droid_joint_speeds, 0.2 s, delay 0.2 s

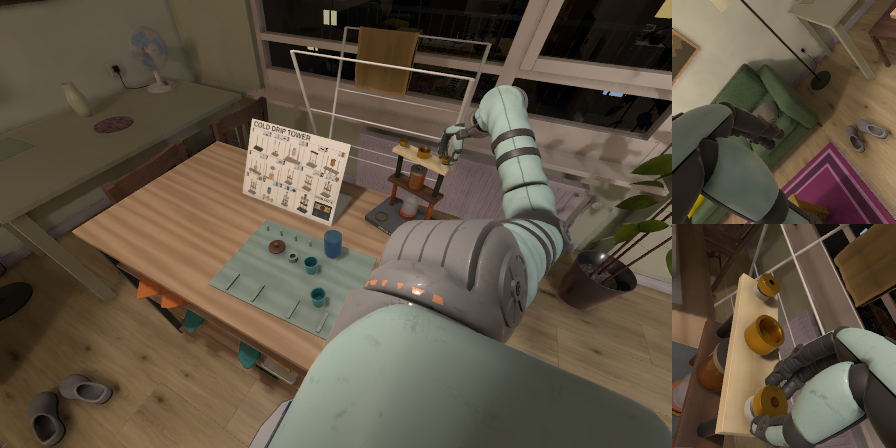R joints -34 52 75 78 88 -94 15, 54 -795 285, 0 1 -100, 67 -75 -1, 24, tips 13 19 104, 21 55 106, 5 56 105. L joints 81 86 -47 106 118 -103 73, 460 317 527, 0 0 -100, -100 0 0, 81, tips 13 10 103, 18 -89 104, 3 -90 105. Torso joints 424. Base. Head -63 46. Camera 29 -74 698, 31 -62 -72, -89 -46 0

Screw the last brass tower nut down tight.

[0.21, 0.15, -0.38, 0.18, -0.66, -1.00, 2.56, 0.92, 0.002, 0.032, -0.008, -0.004, -0.020, -0.003, 0.000, -0.018, -0.003, 0.01, 0.00, 0.00, -0.01, 0.00, -0.01, 0.00, 0.00, 0.000, 0.000, 0.000, 0.000, 0.000, 0.000, 0.000, 0.000, 0.000, -0.002, 0.000, 0.000, 0.00, 0.00, 0.00]
